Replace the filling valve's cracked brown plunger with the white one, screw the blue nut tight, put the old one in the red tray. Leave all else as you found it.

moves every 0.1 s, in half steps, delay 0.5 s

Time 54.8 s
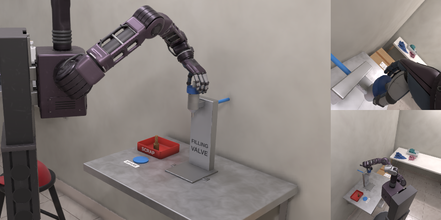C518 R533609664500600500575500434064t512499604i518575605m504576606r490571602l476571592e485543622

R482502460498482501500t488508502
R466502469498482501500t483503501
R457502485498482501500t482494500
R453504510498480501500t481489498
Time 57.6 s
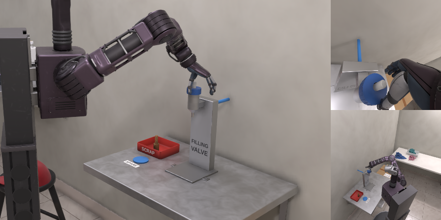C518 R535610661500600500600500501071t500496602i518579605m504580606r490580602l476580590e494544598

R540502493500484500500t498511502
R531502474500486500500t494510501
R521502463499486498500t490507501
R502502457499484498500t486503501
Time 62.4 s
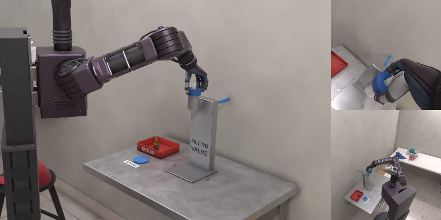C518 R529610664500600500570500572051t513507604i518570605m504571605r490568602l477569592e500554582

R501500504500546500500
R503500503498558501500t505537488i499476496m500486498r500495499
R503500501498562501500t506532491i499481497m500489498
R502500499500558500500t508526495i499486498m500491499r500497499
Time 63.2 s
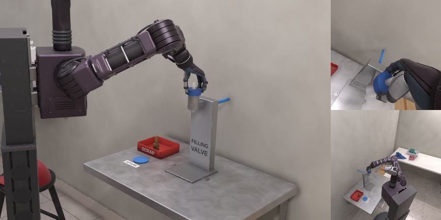C518 R528610665499600500589501546047t508510604i519569606m504571605r490567602l477566592e498549587

R500498500498528501500t511520497i497489499m500493499r500498500
R498498501500518500500t510533492i498482497m500490498r500496500
Rt511543486i498476495m500488498r500495499
Rt511543485r500495499
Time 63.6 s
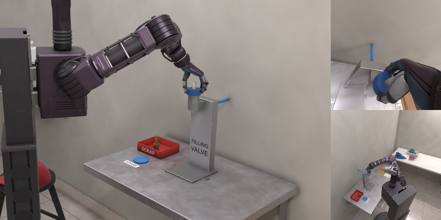C518 R529610665500600500599500514048t508509604i520569605m504571605r490566602l477565592e496547595

Ri498475495m500486498r500495499l500499500
Rt510540487i498476496m500487498
Rt505521497i499488499m500493499r500498500
R499500503t499500500i500500499m500500499r501500500l500501500
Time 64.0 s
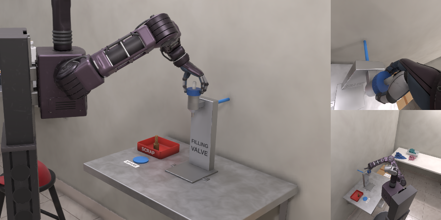C518 R529610664500600500600500499048t511509604i519569605m503570605r490564602l477565592e495546600

Rt500498500i500502500m500502500r500502500l500503500
R499500503498500501500t501497500i500504500m500504500r500505500l500504500
R497484503t502490499i500510500m500511500r500513500l500512499
R496454501t502478497i500516500m500518500r500521500l500519494e485474499
R493428498t502482498r500520500e467450497
R485416494t501491499i499507500m501508500l500508496e463446492
R466418482500502500500i499503499l499506497e455442480
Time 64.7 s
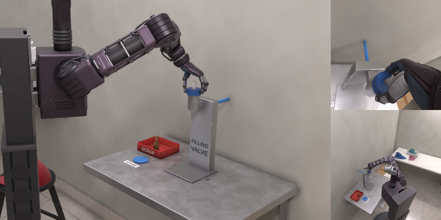C518 R529610664500600500600500499052t510507604i518571605m503572605r489565602l477567592e495546600

R437430465t500502501e443432463
R417442450e427426453
R410454446e431438448
R419464454e447458451
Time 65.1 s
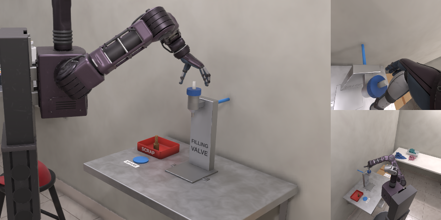C518 R529600664500600500600500499081t512488603i518587605m503589606r489587602l477583588e492541599

R434472463
R452480472
R468486481
R480492492
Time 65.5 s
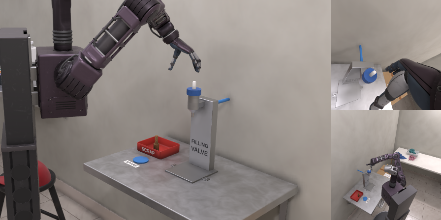C518 R516587656500600500600500498081t513489603i517586605m504590606r489590602l476588586e481528593

R491496499
hold
hold
hold
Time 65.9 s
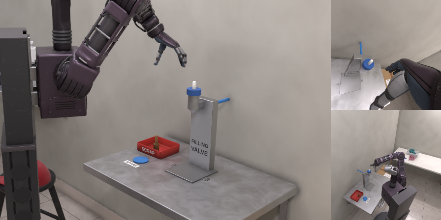C518 R504581649500600500600500498081t513489603i517586605m504590606r489590602l476588586e472521584

hold
hold
hold
hold
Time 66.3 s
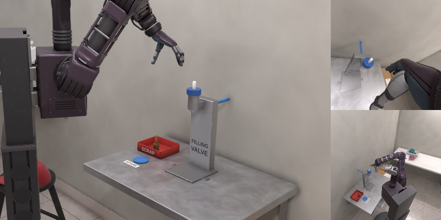C518 R503581648500600500600500498081t513489603i517586605m504590606r489590602l476588586e471521582

hold
hold
R499500503
hold
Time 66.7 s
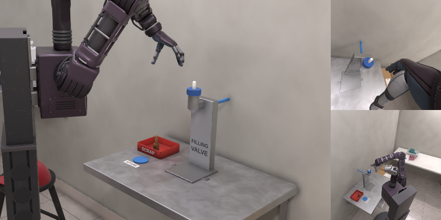C518 R503581648499600500600501498081t513489603i517586605m504590606r489590602l476588586e471521582

hold
hold
hold
hold
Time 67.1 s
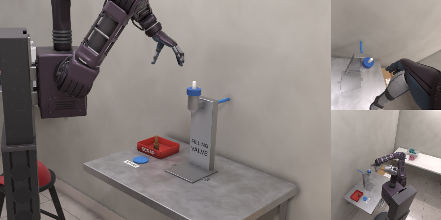C518 R503581648499600500600501498081t513489603i517586605m504590606r489590602l476588586e471521582

done
